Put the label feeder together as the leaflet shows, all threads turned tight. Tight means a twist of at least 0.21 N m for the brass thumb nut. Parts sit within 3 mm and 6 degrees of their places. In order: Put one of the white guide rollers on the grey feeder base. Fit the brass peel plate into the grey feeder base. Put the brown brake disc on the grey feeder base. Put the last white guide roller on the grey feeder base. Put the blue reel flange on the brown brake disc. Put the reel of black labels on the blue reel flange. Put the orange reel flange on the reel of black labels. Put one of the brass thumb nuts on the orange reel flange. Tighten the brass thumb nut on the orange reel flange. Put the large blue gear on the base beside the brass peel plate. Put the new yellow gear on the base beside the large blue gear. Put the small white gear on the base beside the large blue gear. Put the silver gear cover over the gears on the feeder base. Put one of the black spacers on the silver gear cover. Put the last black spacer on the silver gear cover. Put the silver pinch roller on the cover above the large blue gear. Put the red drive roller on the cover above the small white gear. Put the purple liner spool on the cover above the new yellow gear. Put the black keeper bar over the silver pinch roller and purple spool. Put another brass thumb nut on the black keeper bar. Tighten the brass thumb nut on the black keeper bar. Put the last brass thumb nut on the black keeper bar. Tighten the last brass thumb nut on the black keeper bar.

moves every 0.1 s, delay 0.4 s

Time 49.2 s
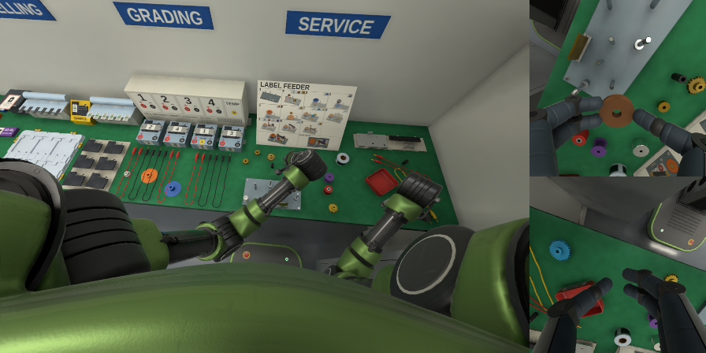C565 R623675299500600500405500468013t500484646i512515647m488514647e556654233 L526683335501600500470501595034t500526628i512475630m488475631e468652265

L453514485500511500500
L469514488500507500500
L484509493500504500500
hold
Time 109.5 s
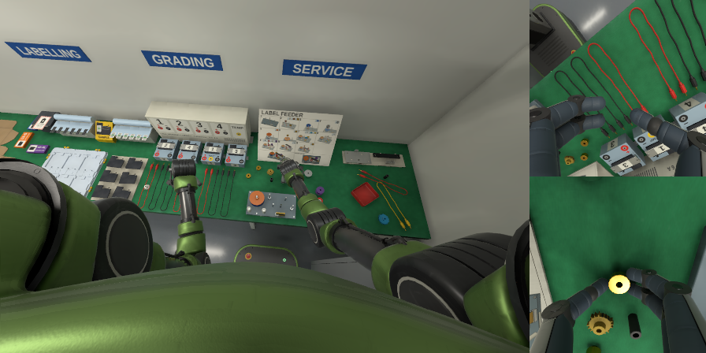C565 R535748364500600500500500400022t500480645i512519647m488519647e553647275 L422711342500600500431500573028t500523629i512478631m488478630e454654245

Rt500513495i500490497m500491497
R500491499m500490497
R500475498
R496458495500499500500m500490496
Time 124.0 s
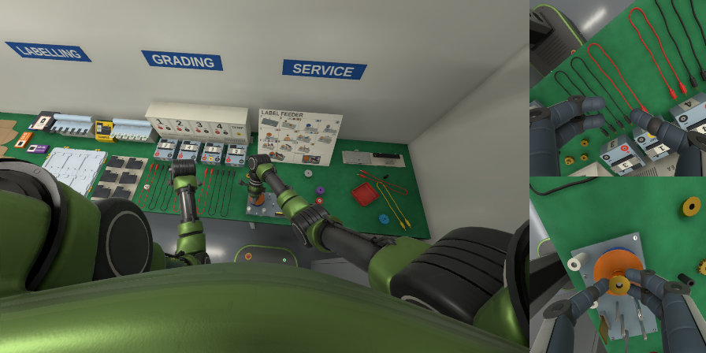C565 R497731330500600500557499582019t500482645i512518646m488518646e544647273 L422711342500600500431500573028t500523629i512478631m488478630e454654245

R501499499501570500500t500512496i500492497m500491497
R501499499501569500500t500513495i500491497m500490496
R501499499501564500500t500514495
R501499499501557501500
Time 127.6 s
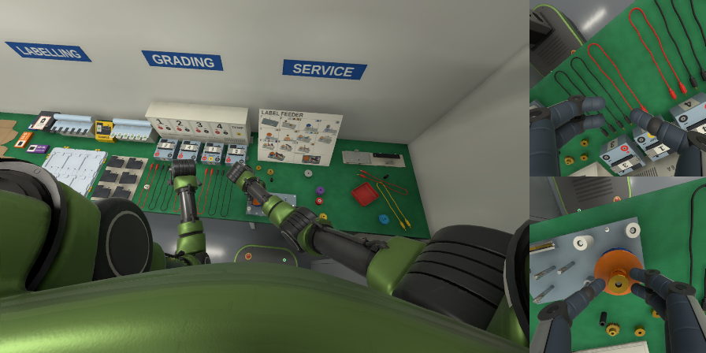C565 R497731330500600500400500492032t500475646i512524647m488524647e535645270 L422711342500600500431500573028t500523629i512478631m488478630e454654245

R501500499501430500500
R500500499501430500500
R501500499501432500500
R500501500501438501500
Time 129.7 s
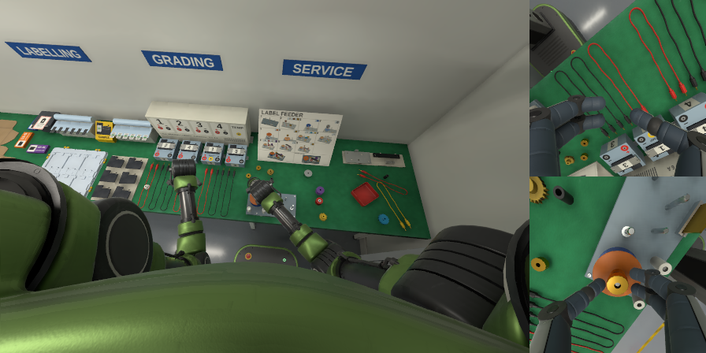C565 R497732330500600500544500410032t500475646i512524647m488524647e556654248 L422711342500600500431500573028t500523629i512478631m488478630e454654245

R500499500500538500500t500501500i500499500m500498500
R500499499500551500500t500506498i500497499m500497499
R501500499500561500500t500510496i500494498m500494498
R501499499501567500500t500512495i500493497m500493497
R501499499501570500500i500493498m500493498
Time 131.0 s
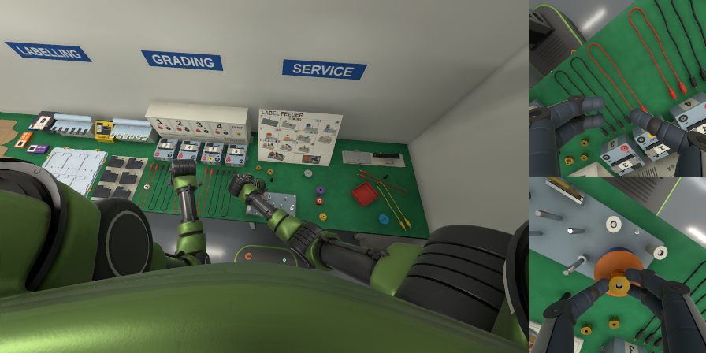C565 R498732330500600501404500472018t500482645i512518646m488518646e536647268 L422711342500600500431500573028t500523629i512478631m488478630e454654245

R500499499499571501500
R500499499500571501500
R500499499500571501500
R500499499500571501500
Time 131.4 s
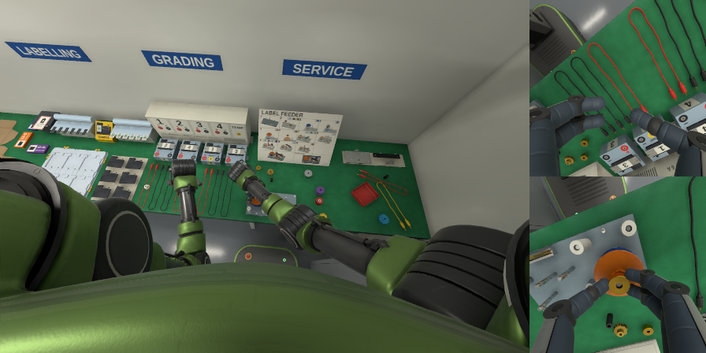C565 R497732330500600500421500562018t500482645i512517646m488517646e532641278 L422711342500600500431500573028t500523629i512478631m488478630e454654245

R500499499500571501500
R500499500500571501500
R500499500500571501500
R500499500500571502500
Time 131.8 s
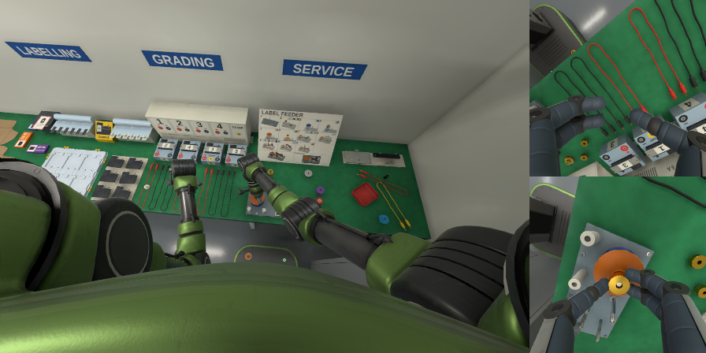C565 R497732330501600500484500599018t500482645i512518646m488517646e538642279 L422711342500600500431500573028t500523629i512478631m488478630e454654245

R500499500501571502500
R501499500501572501500t500512496
R501499500501572501500
R501499500501572501500
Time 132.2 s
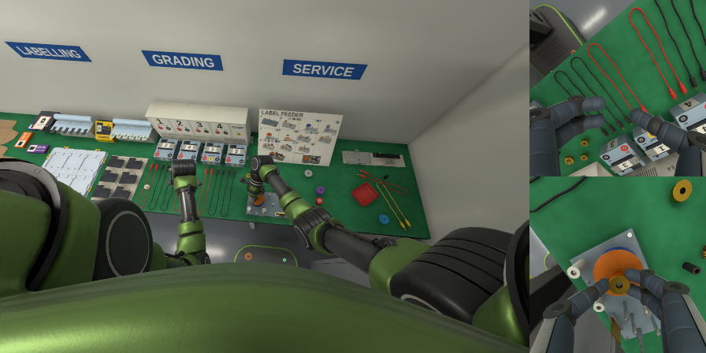C565 R497732330501600500563499577018t500482645i512517646m488517646e547648270 L422711342500600499431500573028t500523629i512478631m488478630e454654245

R501499500502568501500
R501499500502561501500i500492497m500493498
R501499500502555501500t500512496
R501499500502541501500
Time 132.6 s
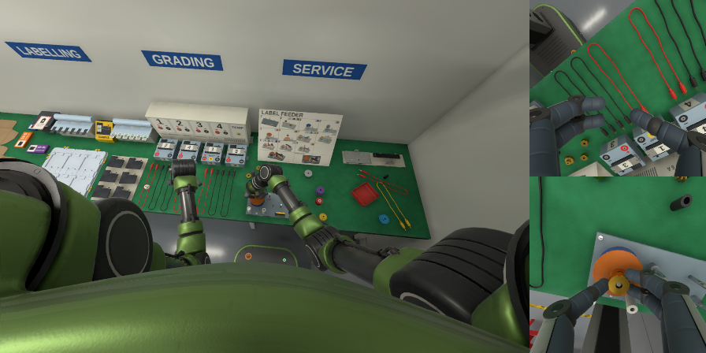C565 R497732330501600499600499503018t500482645i512517646m488517646e553653256 L422711342500600499431500573028t500523629i512478631m488478630e454654245

R500499500503524501500t500511496
hold
R500498499
hold
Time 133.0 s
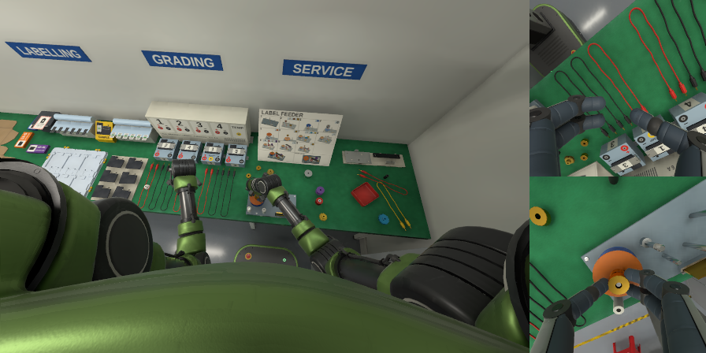C565 R497732331500600499573499432018t500482645i512517646m488517646e556654250 L422711342500600499431500573028t500523629i512478631m488478630e454654245

R500499499500500500500i500492497m500494498
R500499499500498500500t500505499i500496499m500497499
R501499499500495500500t500499500i500501500m500501500
R501499499500484500500t500498500i500501500m500501500
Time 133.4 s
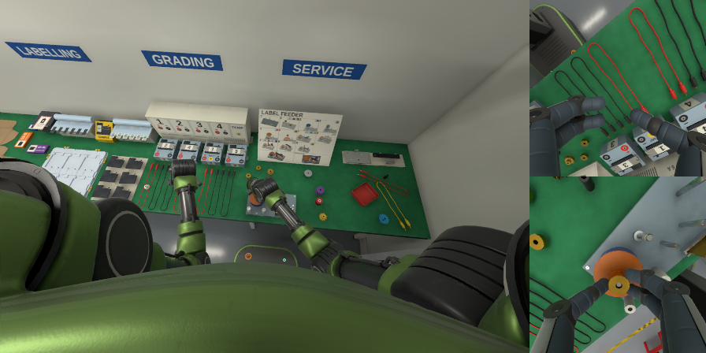C565 R497732331500600500567500426019t500482645i512517646m488517646e556654249 L422711342500600500431500573028t500523629i512478631m488478630e454654245

R501498499500469500500t500497500i500503500m500503500
R500497499500455500500t500497500i500504500m500504500
R500497499500444500500t500497500
R500498499500437500500
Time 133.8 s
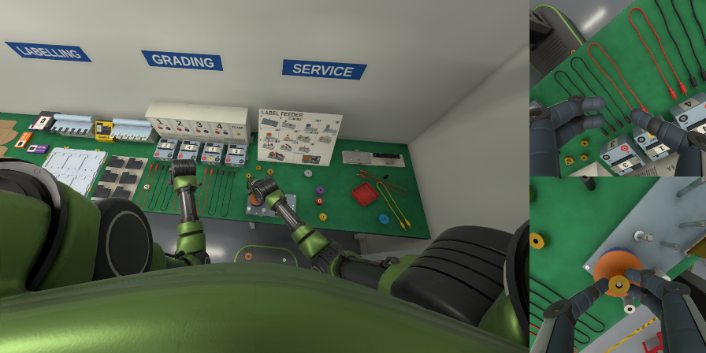C565 R497732331500600500570500428021t500480645i512518646m488518646e556654249 L422711342500600500431500573028t500523629i512478631m488478630e454654245

R500498499500432501500i500502500m500502500
R500498499500430501500t500499500
R500498499499429501500
R501499499499429500500
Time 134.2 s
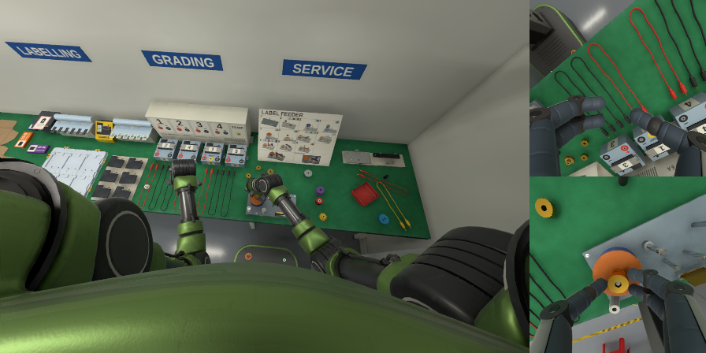C565 R497731330501600500597499475028t500477645i512522646m488522646e554653254 L422711342500600500431500573028t500523629i512478631m488478630e454654245

R501499499499429500500
R501499498500429500500
R501499498500430500500
R502499498500430499500
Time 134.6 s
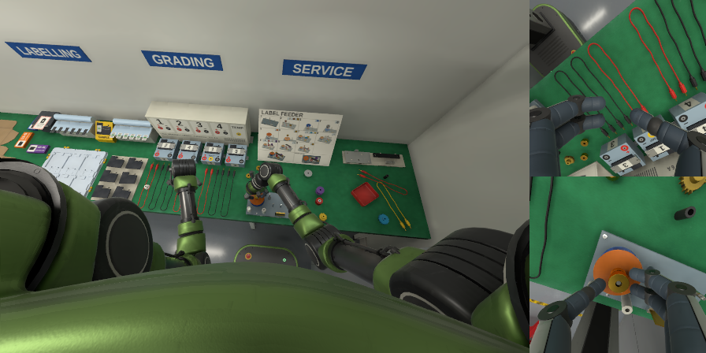C565 R497731330500600501583500555031t500475646i512524646m488523646e548649267 L422711342500600500431500573028t500523629i512478631m488478630e454654245

R502499499500430499500
R502499499500430499500
R501499499500430499500
R501499499500430499500
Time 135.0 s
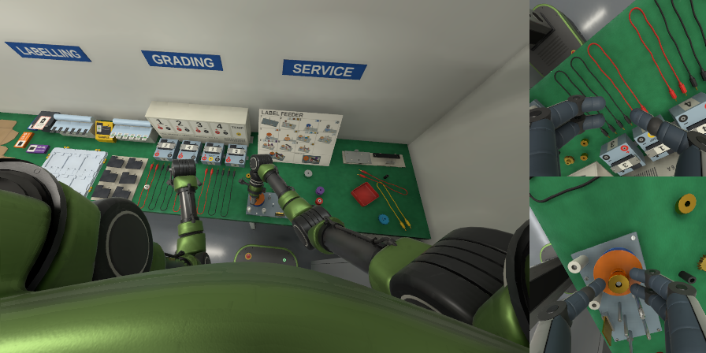C565 R497731330499600501513499599031t500475646i512524646m488523646e539644278 L422711342500600499431500573028t500523629i512478631m488478630e454654245

R501499499500429499500
R501499499500429499500
R501499499500429499500
R501499499500430499500
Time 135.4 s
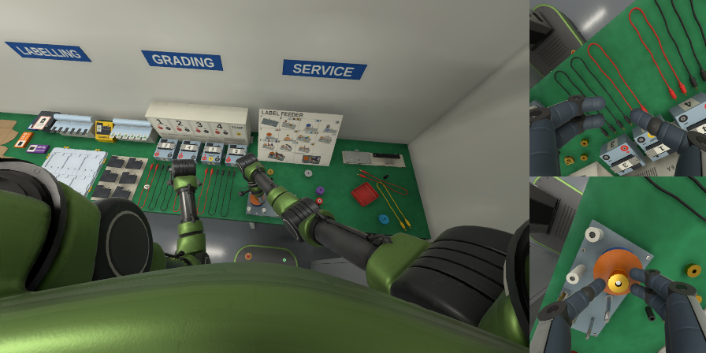C565 R497731330499600500435499576031t500475646i512524646m488523646e533641278 L422711342500600499431500573028t500523629i512478631m488478630e454654245

R502499500501430499500
R501499500501430500500
R501500499501430500500
R501500499500430500500
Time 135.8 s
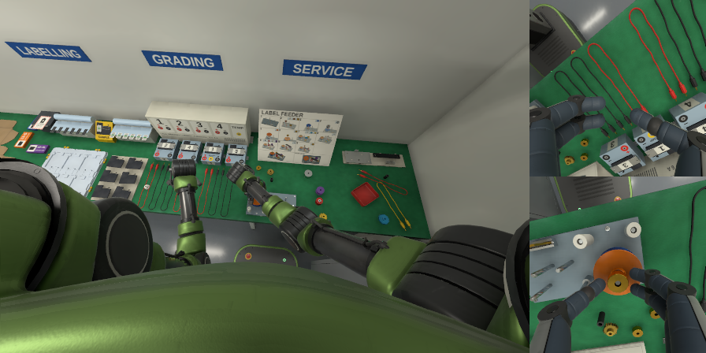C565 R497731330500600499400500500031t500475646i512524646m488523646e535646269 L422711342500600499431500573028t500523629i512478631m488478630e454654245

R501500499500430500500
R501499499501430501500
R500500499501435501500
R500501499501441501500
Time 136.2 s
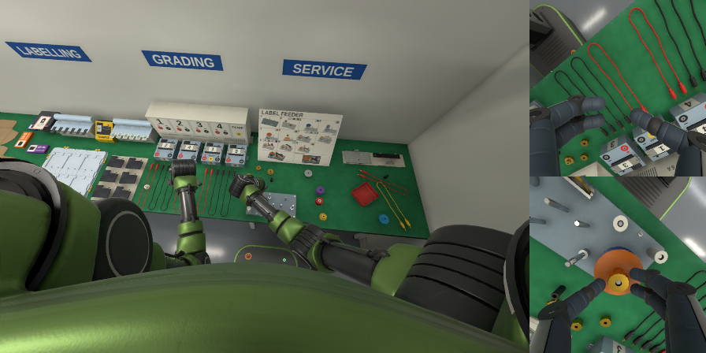C565 R497731331500600499434500425031t500475646i512524646m488523646e545651257 L422711342500600500431500573028t500523629i512478631m488478630e454654245

R500502500501451501500
R500501501501469501500
R501501500501486501500
hold
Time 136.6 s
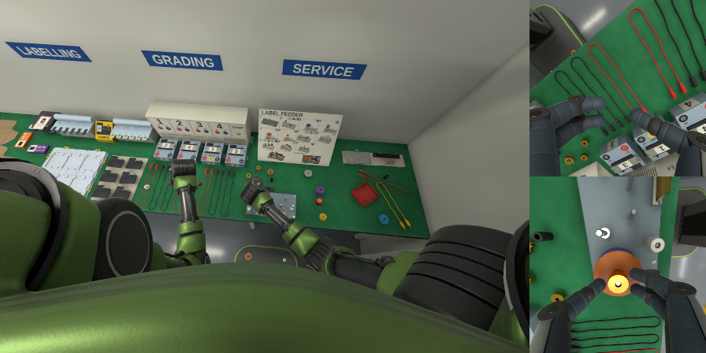C565 R497731331501600499510499400031t500475646i512524646m488523646e554654250 L422711342500600500431500573028t500523629i512478631m488478630e454654245

hold
hold
R500498499500503500500t500505500i500496500m500496500
R500498498500508500500
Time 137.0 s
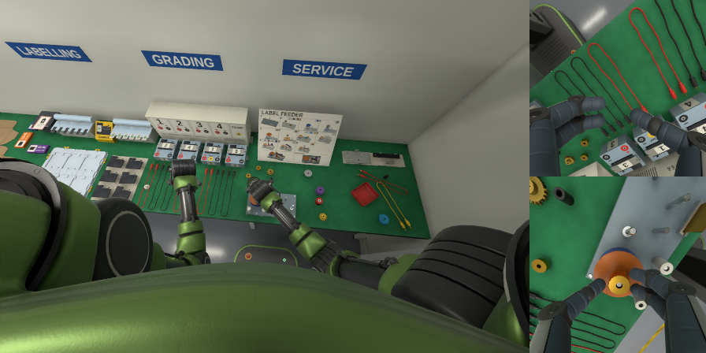C565 R497732331500600500544500410031t500475646i512524646m488523646e556654248 L422711342500600499431500573028t500523629i512478631m488478630e454654245

R501498498500523500500t500505500i500496500
R501499498500538500500t500504500i500496500m500496500
R501499499500552500500t500502499i500499500m500500501
R501500499500561500500t500508497i500496499m500497499
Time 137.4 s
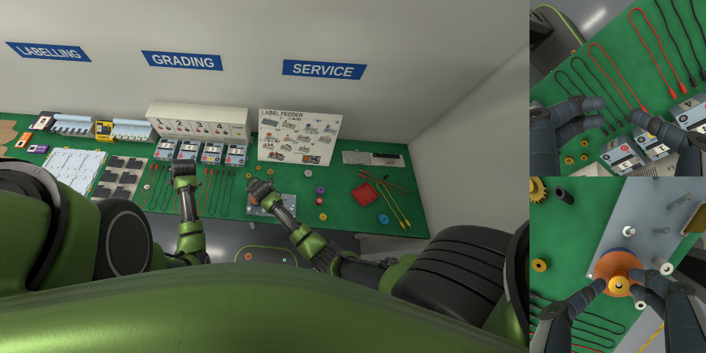C565 R497732331500600500539500408025t500479646i512521646m488520646e555654249 L422711342500600500431500573028t500523629i512478631m488478630e454654245

R501500499500567500500t500514494i500492497m500493497
R501499499501570500500t500515494i500491497m500491497
R501499498500570499500t500516494i500491497m500491497
R501499498500570499500t500516493i500489496m500490496
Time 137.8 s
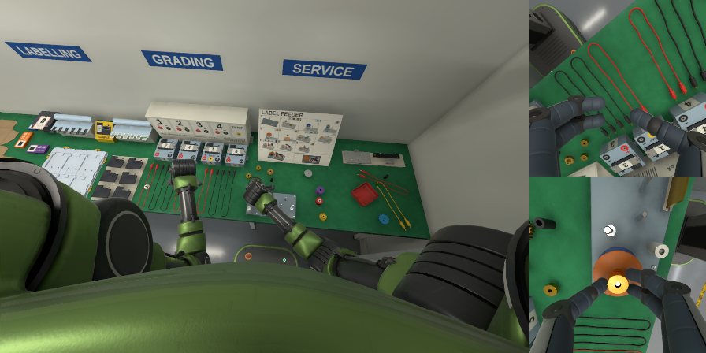C565 R497732330500600499478499403021t500480645i512518646m488518646e551653252 L422711342500600499431500573028t500523629i512478631m488478630e454654245

R501498498500571499500
R501498497500571500500t500516494
R501498497499571500500t500516494m500490497
R500498497499570500500
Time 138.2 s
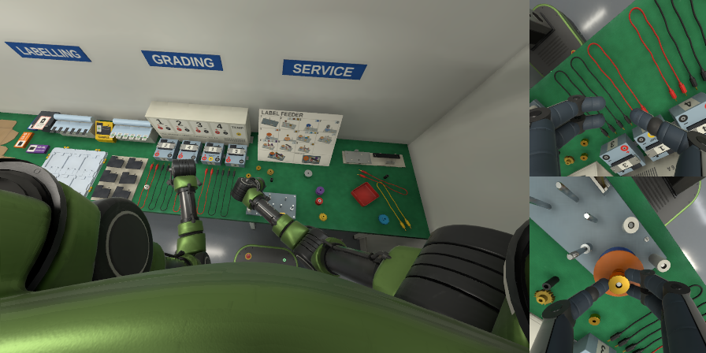C565 R497732330500600500412500452018t500482644i512517646m488517645e541650261 L422711342500600499431500573028t500523629i512478631m488478630e454654245

R500498498499570500500i500488496
R500498498499570500500m500489496
R500498498499570500500i500489496
R500499498499571500500
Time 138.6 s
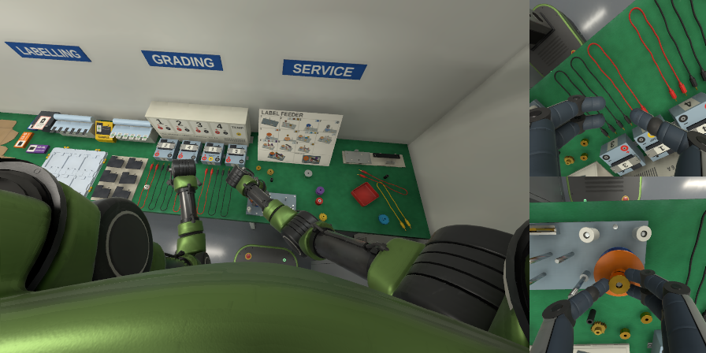C565 R498732330500600500406500535018t500482644i512517646m488518646e533643273 L422711342500600499431500573028t500523629i512478631m488478630e454654245

R499499498500571500500
R499499499500571500500
R500498499500570501500
R500498499500570501500
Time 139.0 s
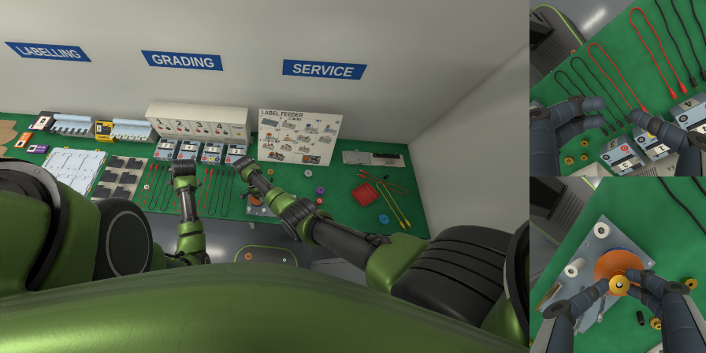C565 R497732330500600500454500589018t500482644i512517646m488518646e534641280 L422711342500600499431500573028t500523629i512478631m488478630e454654245

R500499499500570501500
R500499500500570501500
R500499500500571501500t500515495m500490497
R500499500500571501500
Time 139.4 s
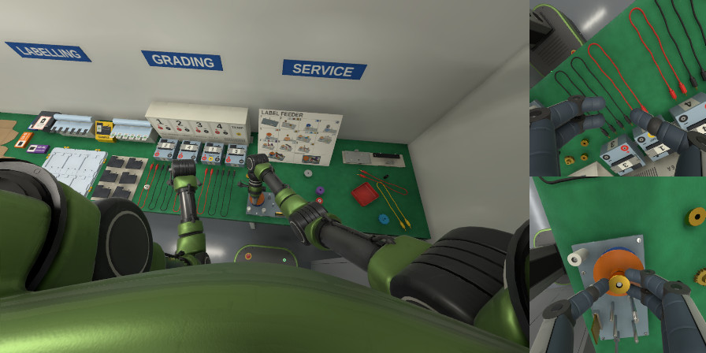C565 R497732330500600501546499589018t500482644i512517646m488517645e542646275 L422711342500600500431500573028t500523629i512478631m488478630e454654245

R501499500500570501500
R501499500500570501500
R501499500501567500500t500514494i500490496m500491497
R501499499501561500500t500513494m500492497
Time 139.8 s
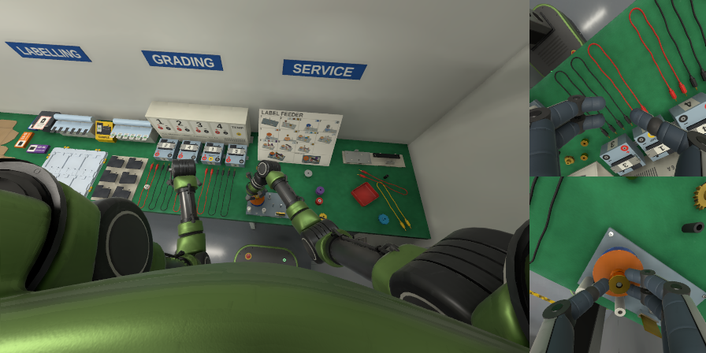C565 R497732330501600500597500523018t500482645i512517646m488517646e551651262 L422711342500600500431500573028t500523629i512478631m488478630e454654245

R501499499502554500500t500513495i500491497
R501499499502541501500t500512495m500493497
Rt500514495m500492497
R501498499501509500500i500490496
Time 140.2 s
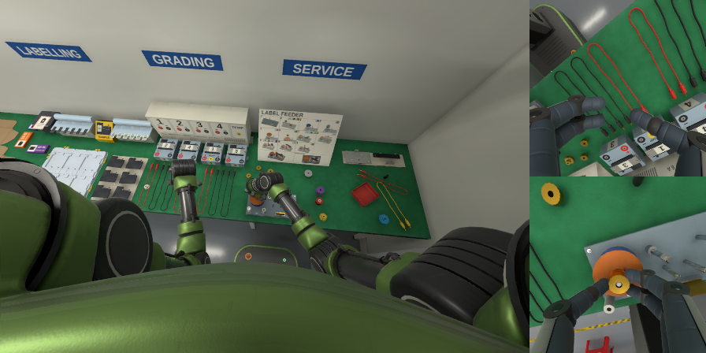C565 R497732330501600499589499455019t500482645i512517646m488517646e555654251 L422711342500600499431500573028t500523629i512478631m488478630e454654245

Rm500491497
hold
R501499499500500500500
R501499499500498500500t500507498i500495499m500496499
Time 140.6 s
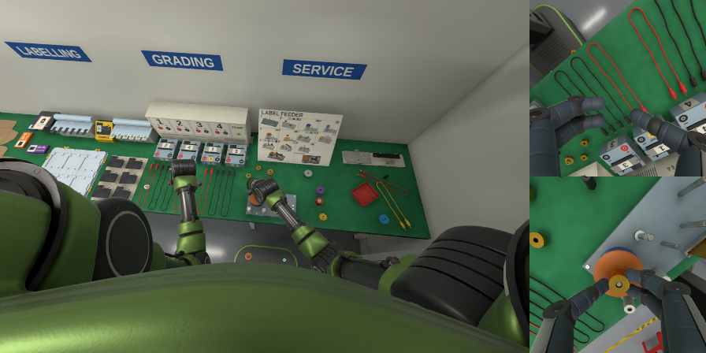C565 R497732331500600501567501426019t500482645i512517646m488517645e556654248 L422711342500600500431500573028t500523629i512478631m488478630e454654245

R501499499500495500500t500499500i500500501m500501500
R501498498500484500500t500498500i500502500m500502500
R501498498500469500500t500497500i500503500m500503500
R501497498500455500500t500497500i500503499m500503500
R500497499500444500500
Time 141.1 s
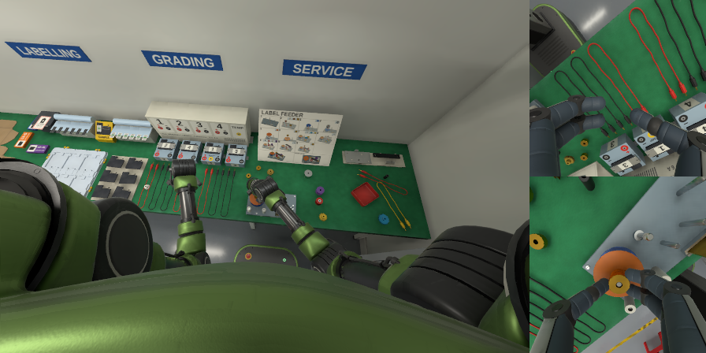C565 R497732331500600500569500427020t500481645i512518646m488518646e556654249 L422711342500600500431500573028t500523629i512478631m488478630e454654245

R500498499500436500500
R500498499500431501500
R500499499500429501500t500499500i500501501m500501500
R500499499499429501500i500502501m500502500
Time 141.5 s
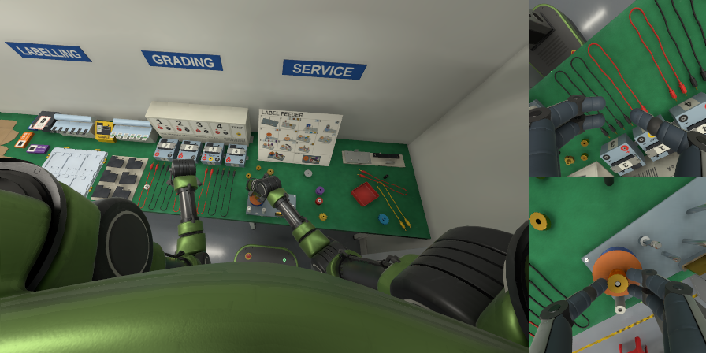C565 R497731330500600500590500457026t500477645i512521646m488521646e555654252 L422711342500600500431500573028t500523629i512478631m488478630e454654245

R500499499499429500500t500498500m500502501
R501499499499430499500
R501499499500430499500i500501500
R502499498500429499500
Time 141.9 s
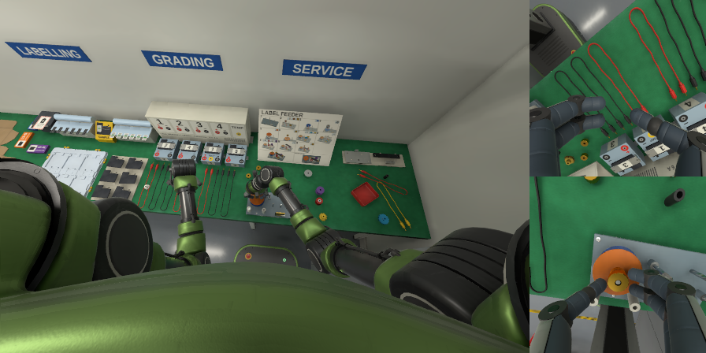C565 R497731330500600501588500547029t500476645i512523646m488522646e550651264 L422711342500600500431500573028t500523629i512478631m488478630e454654245

R502499498499429500500
R502498498499429499500
R501498499500430499500
R501499499500430499500
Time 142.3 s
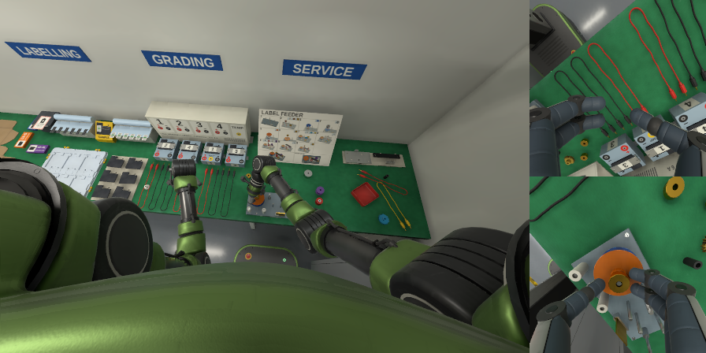C565 R497731330500600501534499594032t500475645i512523646m488524647e541645276 L422711342500600499431500573028t500523629i512478631m488478630e454654245

R501499499500430500500
R501499499500429499500
R501499499500429499500
R501499499500429499500
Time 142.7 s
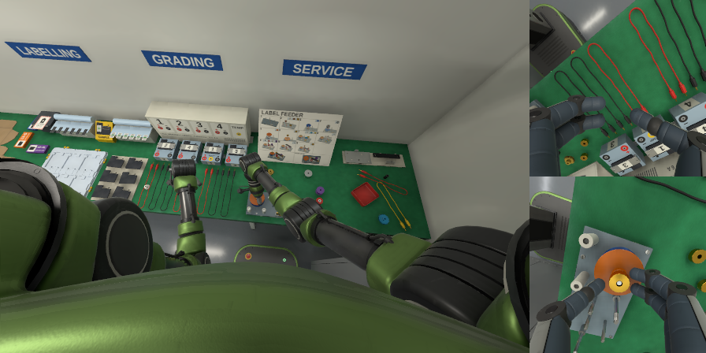C565 R497731330499600500451499587032t500475645i512524646m488524647e534641279 L422711342500600499431500573028t500523629i512478631m488478630e454654245

R502500499500430499500
R502500500501430500500
R501500500501429500500
R501501499501429500500
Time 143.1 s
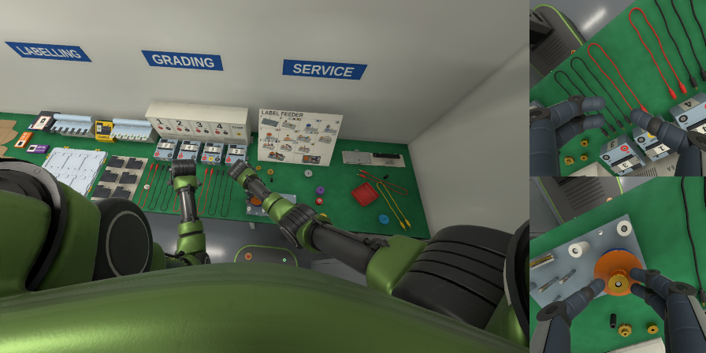C565 R497731330500600500402500520032t500475645i512524646m488524647e534644272 L422711342500600499431500573028t500523629i512478631m488478630e454654245

R501502499501432500500
R501502499501451500500
R501500500501474500500
hold
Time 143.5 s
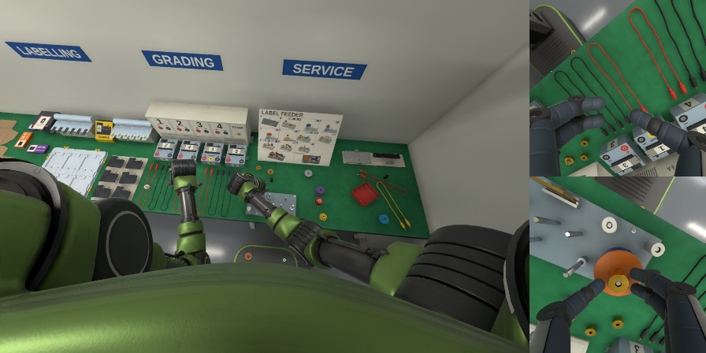C565 R497731330500600499420500439032t500475645i512524646m488524647e543650260 L422711342500600500431500573028t500523629i512478631m488478630e454654245

R500500499
hold
hold
hold
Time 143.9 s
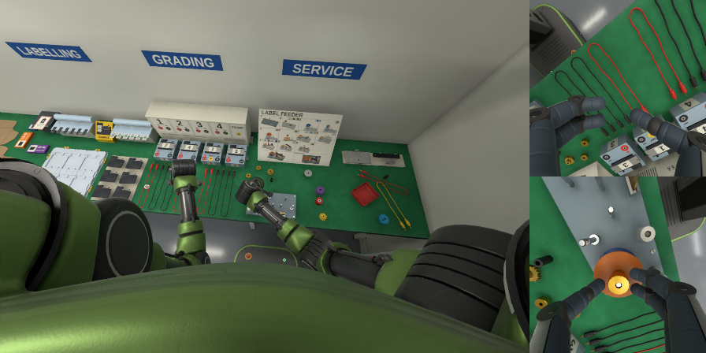C565 R497732331501600500463500407032t500475645i512524646m488524647e548652255 L422711342500600500431500573028t500523629i512478631m488478630e454654245

R501499499500503501500t500507500i500493500m500492500
R501499499500509501500t500502500i500499500m500498500
R501499499500528500500t500509498i500493499m500492498
R501499499500548500500t500504500i500495500m500494500
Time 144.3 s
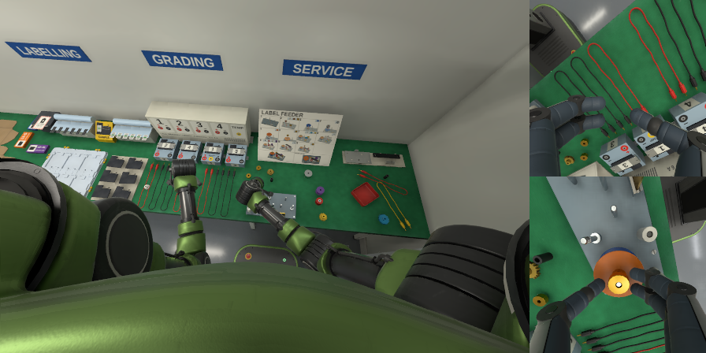C565 R497732331501600500463501407032t500475645i512524646m488524647e548652254 L422711342500600500431500573028t500523629i512478631m488478630e454654245

R501499499500563500500t500501500i500496500m500495500
R501499498500568500500t500498501i500500501m500501501
R501499498500569499500t500508497i500495498m500494497
R501499498499569499500t500518493i500489496m500487495
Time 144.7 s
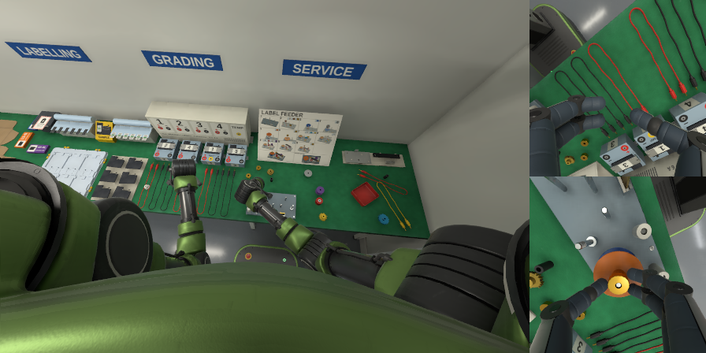C565 R497732331500600500439500421021t500480645i512518646m488518646e544651258 L422711342500600500431500573028t500523629i512478631m488478630e454654245

R501499499499569499500t500524489i500484493m500482492
R501498499499569500500t500522490
R501498499500568500500i500485494m500482493
R501498499500568500500
